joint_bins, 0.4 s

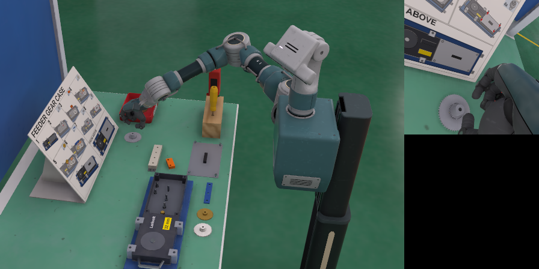R joints 95 61 -112 95 -127 57 -105, 613 -333 56, 1 0 -100, 91 -42 0, 13, tips 18 27 107, 17 67 108, 6 43 74, -10 40 66, -21 39 60. Torso joints 691. Base. Camera 220 1228 1236, 7 -79 -60, -99 -11 3

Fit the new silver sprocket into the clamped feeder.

117 124 127 119 121 118 133 34 128 128 128 128 128 128 128 128 128 128 128 128 128 128 128 128 128 128 128
